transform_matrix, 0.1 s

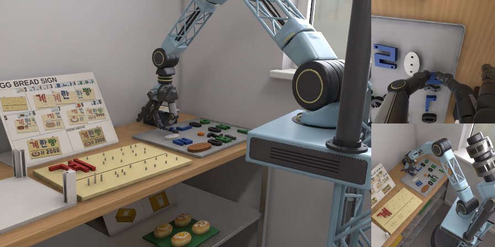R 756 -176 52, 2 0 -100, 100 -5 2, 7, tips 0 -17 176, 30 115 165, 0 13 178, -30 114 166. Camera -266 1140 490, 55 -80 -25, -82 -58 3
matrix: 0.051 0.999 0.016 0.756 0.999 -0.051 -0.004 -0.176 -0.003 0.016 -1.000 0.052; gripper: 0.007; thumb: 0.000 -0.017 0.176; index: 0.030 0.115 0.165; middle: 0.000 0.013 0.178; ring: -0.030 0.114 0.166

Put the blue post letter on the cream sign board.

matrix: -0.181 0.983 0.016 0.733 0.983 0.181 0.000 -0.159 -0.002 0.016 -1.000 0.078; gripper: 0.000; thumb: 0.000 -0.012 0.174; index: 0.030 0.112 0.167; middle: 0.000 0.007 0.176; ring: -0.030 0.114 0.165
